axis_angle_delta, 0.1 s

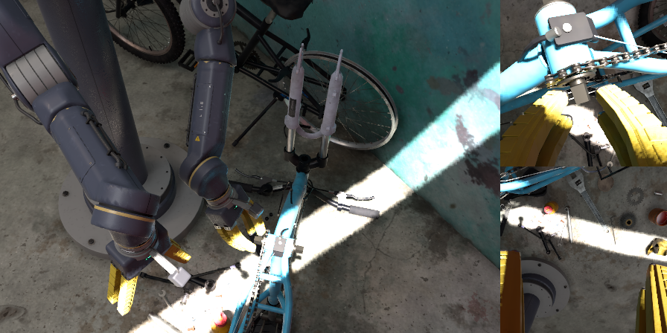R 702 -202 738, 0 0 -100, 15 -99 0, 110. L 657 67 533, 43 23 -87, 44 -90 -2, 27. Camera 1131 -299 1597, -49 37 -79, 60 80 0

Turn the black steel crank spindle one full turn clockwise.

right position: 0.0 0.0 0.0
left position: 0.1 -0.1 -0.1; rotation: -0.77 -0.58 0.26 3.8; gripper: 2.5
